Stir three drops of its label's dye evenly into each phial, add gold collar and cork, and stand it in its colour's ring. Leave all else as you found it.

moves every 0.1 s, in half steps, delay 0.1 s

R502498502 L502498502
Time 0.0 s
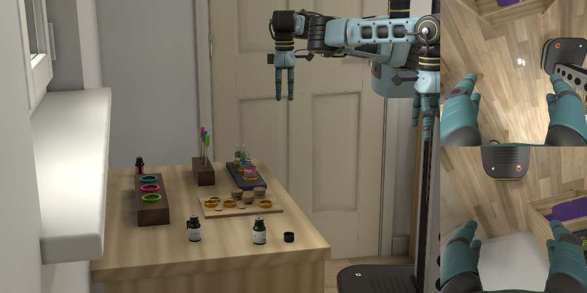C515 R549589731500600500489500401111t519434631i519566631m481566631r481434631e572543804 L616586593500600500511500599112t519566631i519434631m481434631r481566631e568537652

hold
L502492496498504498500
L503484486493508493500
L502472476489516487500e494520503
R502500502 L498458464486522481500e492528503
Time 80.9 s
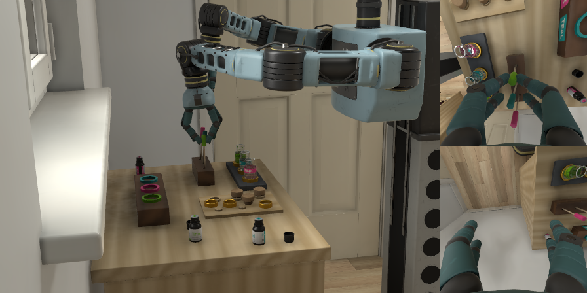C515 R486580708483599499506500400111t519434631i519566631m481566631r481434631e535545771 L486600646508600498400508498007t519510631i519487632m481476631r481524631e535549591

Lt500502500i500498500m500498500r500502500
L502494498t500504500i500497500m500495500r500505500
L502476498t500513500i500486499m500491500r500509500
L502452498500500502500i500488499m500496500r500504500
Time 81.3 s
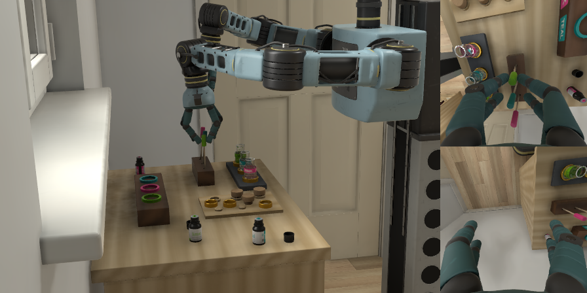C515 R486580708483599499506500400111t519434631i519566631m481566631r481434631e535545771 L486600646508600498400508498013t519514631i519485633m481473631r481527631e535549591

L504434500501500508500t500508500i500492499m500501500r500499500e504462498
L507430505501500514500i500498499m500506500r500494500e505460493
L511450527500500520500
L515480551500500522500
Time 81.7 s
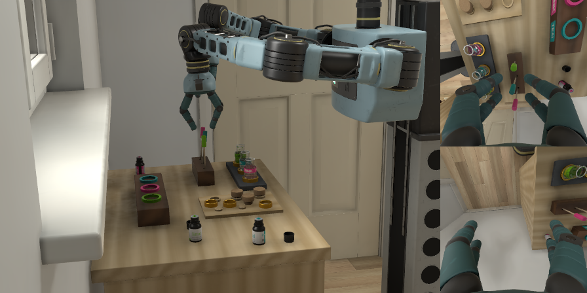C515 R486580708483599499506500400111t519434631i519566631m481566631r481434631e535545771 L486589647501600499400501498033t519524631i519475632m481474631r481526631e536543590

L514506561500500520500i500501500
L514520555500500516500
L508518535501500510500
hold
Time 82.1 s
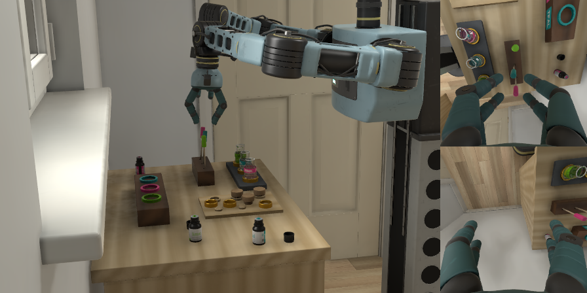C515 R486580708483599499506500400111t519434631i519566631m481566631r481434631e535545771 L488590656492600498400492498032t519524631i519476631m481476631r481524631e535542593

hold
hold
hold
hold
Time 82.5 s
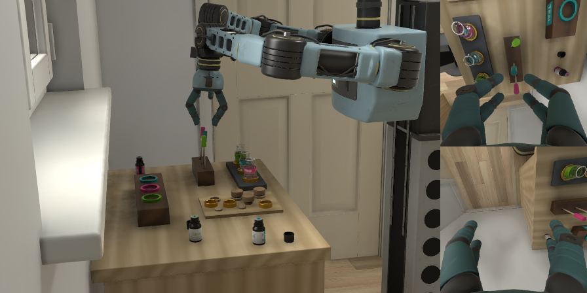C515 R486580708483599499506500400111t519434631i519566631m481566631r481434631e535545771 L488591657491600499400491498032t519524631i519476631m481476631r481524631e535543594

L500518498
L498538496
L496552496
L496550496
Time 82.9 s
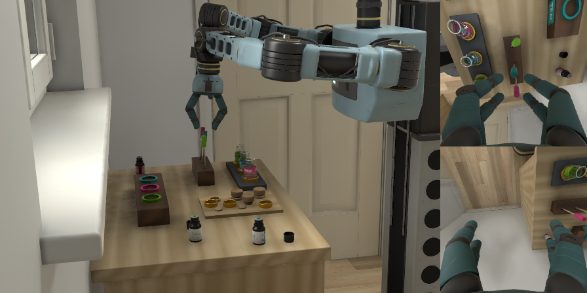C515 R486580708483599499506500400111t519434631i519566631m481566631r481434631e535545771 L487596657491600498400491498032t519524631i519476631m481476631r481524631e535546594

L500534498
hold
hold
hold
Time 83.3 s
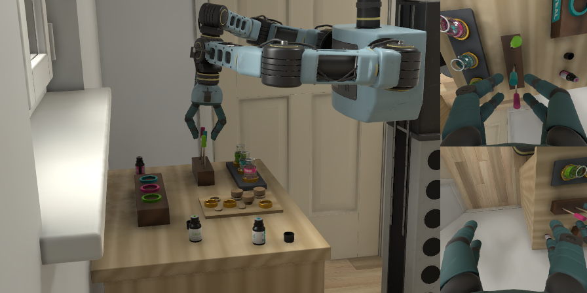C515 R486580708483599499506500400111t519434631i519566631m481566631r481434631e535545771 L487600657491600499400491498032t519524631i519476631m481476631r481524631e534548594

hold
Lt500485500i500513500
hold
Li500512500
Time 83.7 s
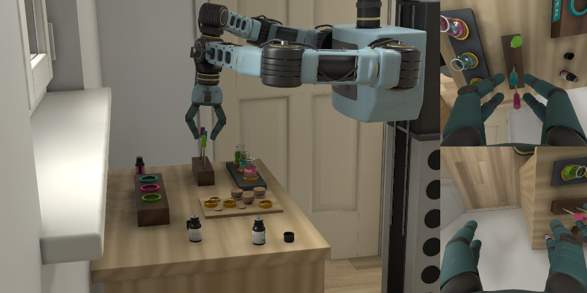C515 R486580708483599499506500400111t519434631i519566631m481566631r481434631e535545771 L487601657491600499400491498020t519517632i519481632m481476631r481524631e534548594

hold
Lt500496499i500507499
Lt500494498i500510497
Lt500493497i500513496
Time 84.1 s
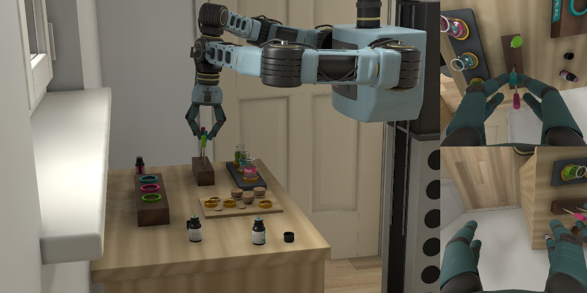C515 R486580708483599499506500400111t519434631i519566631m481566631r481434631e535545771 L487600657491600499400491498008t519511632i519487632m481476631r481524631e534548594

Lt500491496i500515494
Lt500490494i500517492
Lt500489494
hold
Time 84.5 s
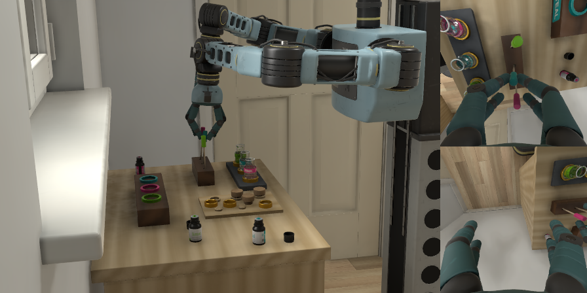C515 R486580708483599499506500400111t519434631i519566631m481566631r481434631e535545771 L487601657491600499400491498006t519511631i519489632m481476631r481524631e534548594

hold
hold
hold
L502498498
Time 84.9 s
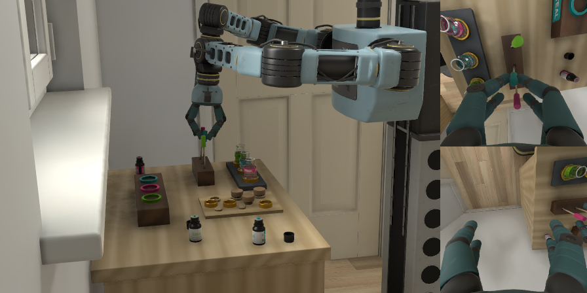C515 R486580708483599499506500400111t519434631i519566631m481566631r481434631e535545771 L487600657491600499400491498006t519511631i519489632m481476631r481524631e534548594

L500498498
hold
hold
hold
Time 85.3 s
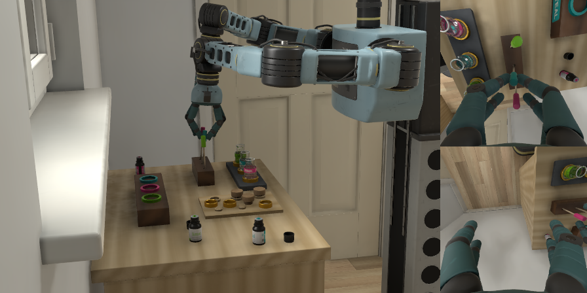C515 R486580708483599499506500400111t519434631i519566631m481566631r481434631e535545771 L487600657491600499400491498006t519511631i519489632m481476631r481524631e534548594

L504480498
L508456497
L510424499e504462502
L512404499e506452503
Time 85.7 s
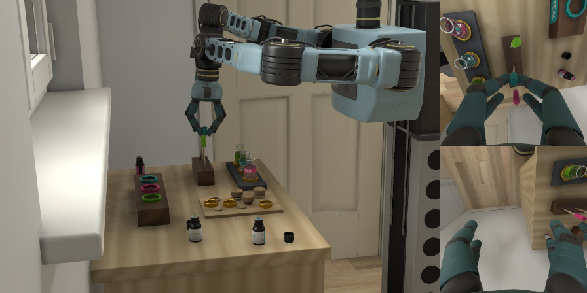C515 R486580708483599499506500400111t519434631i519566631m481566631r481434631e535545771 L487596657491600499400491498006t519511631i519489632m481476631r481524631e534547594

L516408498500502498500e507454505
L526426497501502494500
L552456493501500492500
L579478490501500490500
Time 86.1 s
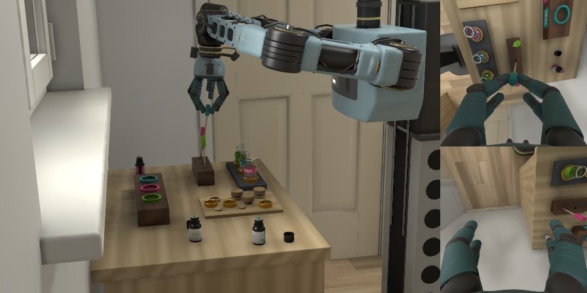C515 R486580708483599499506500400111t519434631i519566631m481566631r481434631e535545771 L490582657492600499400492499006t519511631i519489632m481476631r481524631e535539594

L601494488501500490500
L609498485501500490500
L595500486501500490500e511500465
L571500491
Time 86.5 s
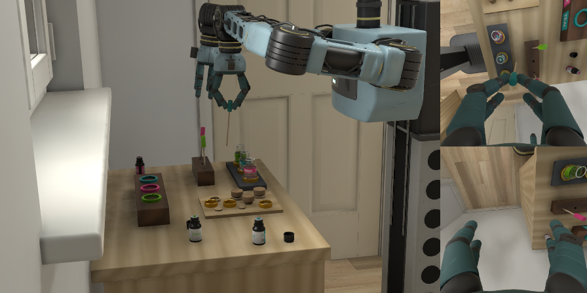C515 R486580708483599499506500400111t519434631i519566631m481566631r481434631e535545771 L508580655498600500400498499006t519511631i519488632m481476631r481524631e538539585

L542500496
hold
L508500497
L504500498
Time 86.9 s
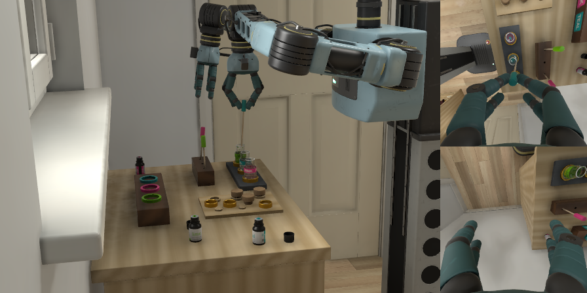C515 R486580708483599499506500400111t519434631i519566631m481566631r481434631e535545771 L513580655499600500400499499006t519511631i519488632m481476631r481524631e539538583

hold
hold
L502510498503500492500
L502522498507500485500
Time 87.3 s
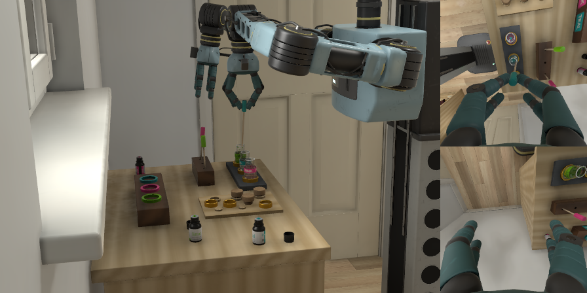C515 R486580708483599499506500400111t519434631i519566631m481566631r481434631e535545771 L513580654500600500400500499006t519511631i519488632m481476631r481524631e539538583

L502544498510500483500
L502562500511500489500
L500568500505500510500
L498564498496500524500
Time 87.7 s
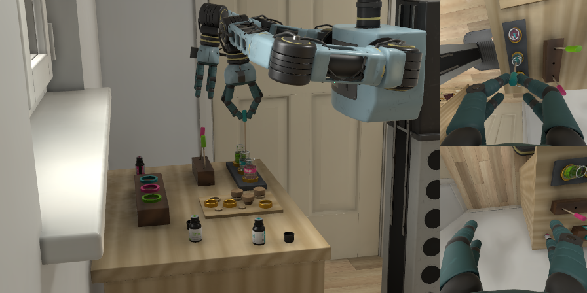C515 R486580708483599499506500400111t519434631i519566631m481566631r481434631e535545771 L513588655508600505400508499006t519511631i519488632m481476631r481524631e538544582

L501548494479500506500
L507530493470500479500
L508510499501498468500e492512519
L507498507536498480500
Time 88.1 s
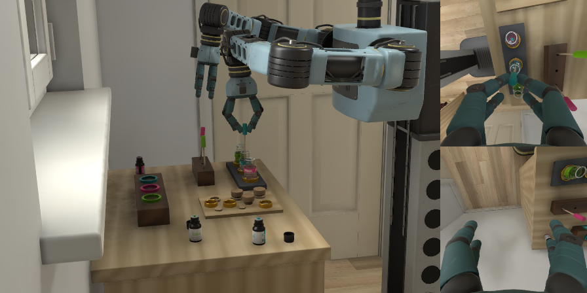C515 R486580708483599499506500400111t519434631i519566631m481566631r481434631e535545771 L514596654511599495401511498006t519511631i519488632m481476631r481524631e536547586

L498492504534500517500
L495496494504500544500
L499502492472500523500
L507504493462500482500
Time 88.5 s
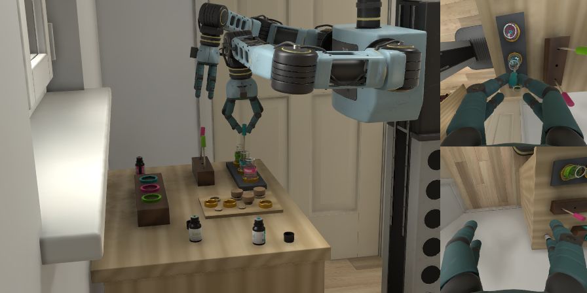C515 R486580707483599499506500400111t519434631i519566631m481566631r481434631e535545771 L513596654500600506400500499006t519511631i519488632m481476631r481524631e539548579

L508500503496500464500
L505494508536500474500
L498492502534500515500e519512448
L495496494504500544500e513480471
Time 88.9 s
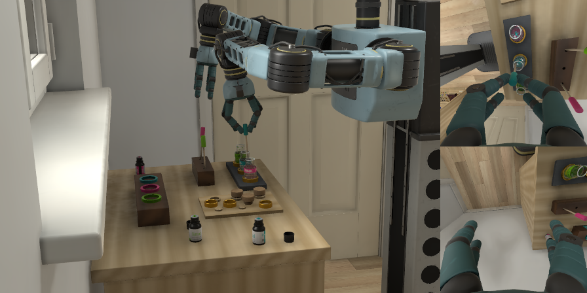C515 R485581709483599499506500400111t519434631i519566631m481566631r481434631e535545771 L514596655514599507401514499006t519511631i519488632m481476631r481524631e537549583

L501502492470500523500
L508504495460500482500
L508500503496500464500
L505494508536500474500
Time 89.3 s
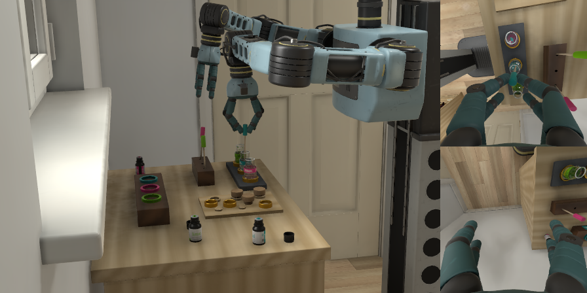C515 R486580708483599499506500400111t519434631i519566631m481566631r481434631e535545771 L514596654507600494400507498006t519511631i519488632m481476631r481524631e537546584

L498494502534500515500
L495496492504500544500
L499502494472500523500
L506504495462500484500e478478564
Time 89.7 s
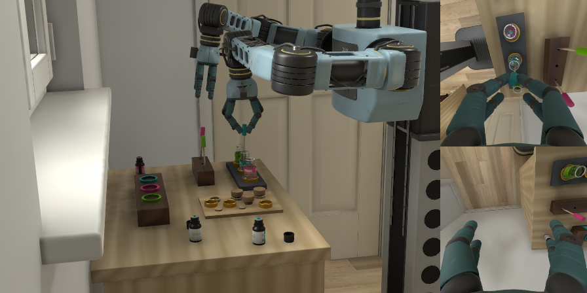C515 R486580707483599499506500400111t519434631i519566631m481566631r481434631e535545771 L513596654499600504400499498006t519511631i519488632m481476631r481524631e538547580

L508500503496500464500
L505494508536500474500
L498492502534500515500
L495496494504500544500
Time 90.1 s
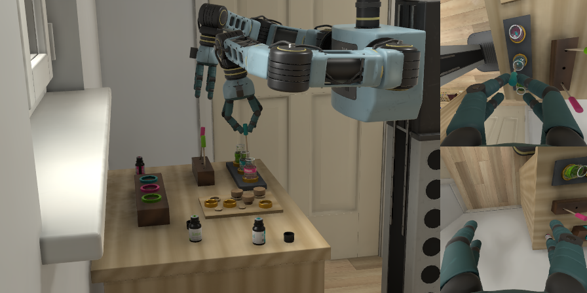C515 R485581709483599499506500400111t519434631i519566631m481566631r481434631e535545771 L514596655514599507401514499006t519511631i519488632m481476631r481524631e537548583

L501502492470500523500
L508504495462500482500
L508500501496500462500e489508527
L505494508536500474500e511528467
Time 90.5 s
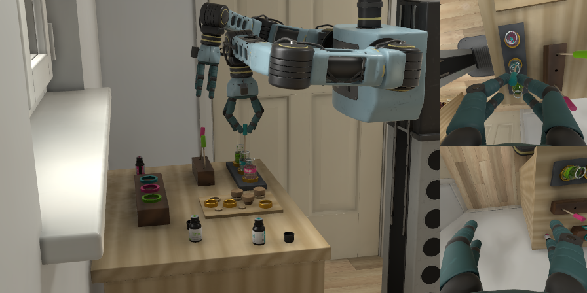C515 R486580708483599499506500400111t519434631i519566631m481566631r481434631e535545771 L514596654511599496401511498006t519511631i519488632m481476631r481524631e537547585

L498494502534500517500e521512444
L495496494504500544500
L501502492470500523500
L506504495460500482500
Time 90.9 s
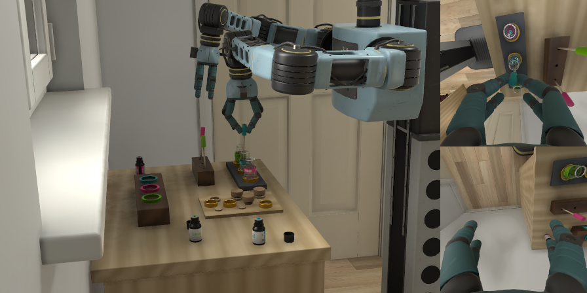C515 R486580707483599499506500400111t519434631i519566631m481566631r481434631e535545771 L513596654500600507400500499006t519511631i519488632m481476631r481524631e539548579

L506500503496500464500
L505494508536500474500
L500494502534500515500
L497496494504500544500e513482471
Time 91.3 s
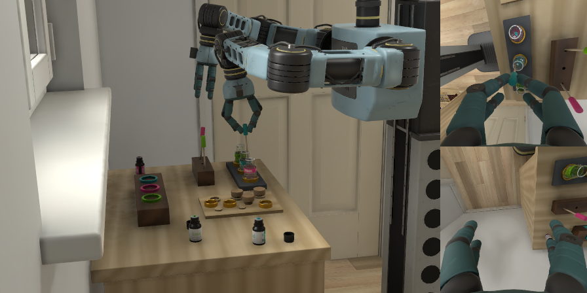C515 R485581709483599499506500400111t519434631i519566631m481566631r481434631e535545771 L514596655514599507401514499006t519511631i519488632m481476631r481524631e537549583

L501500494472500523500
L506504495462500482500
L506500503496500464500
L505494508536500476500
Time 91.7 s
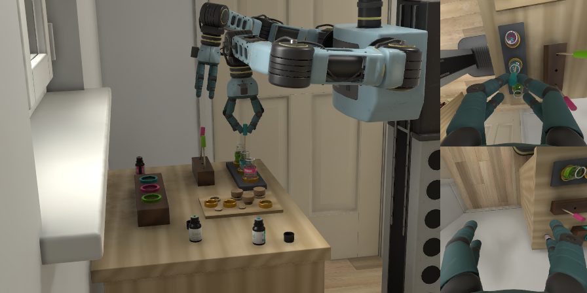C515 R486580708483599499506500400111t519434631i519566631m481566631r481434631e535545771 L514596654508600495400507498006t519511631i519488632m481476631r481524631e537546584

L498494502534500517500
L497496492504500544500
L501502492470500521500e491470529
L508504495462500482500e478476564
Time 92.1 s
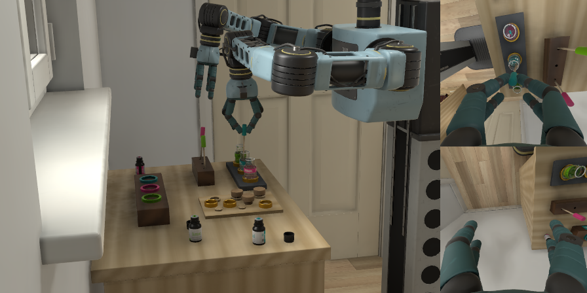C515 R486580707483599499506500400111t519434631i519566631m481566631r481434631e535545771 L513596654500600507400500499006t519511631i519488632m481476631r481524631e539549579

L506500503496500464500
L503494508536500476500
L498492502534500515500
L495496494504500544500
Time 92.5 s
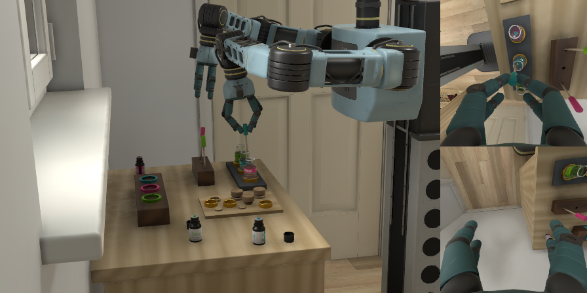C515 R485581708483599499506500400111t519434631i519566631m481566631r481434631e535545771 L513596655511599509401512499006t519511631i519488632m481476631r481524631e538549580

L501502492470500521500
L508504495462500482500
L508500503496500462500
L505494508536500476500e511530467
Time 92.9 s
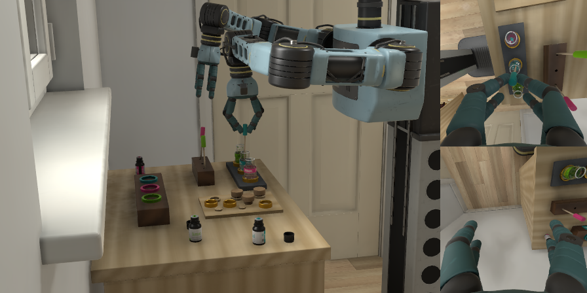C515 R486580708483599499506500400111t519434631i519566631m481566631r481434631e535545771 L514596654511599496401511498006t519511631i519488632m481476631r481524631e536547585

L498494502534498517500e521514444
L495496494504500544500
L501502492470500523500
L506504495462500482500
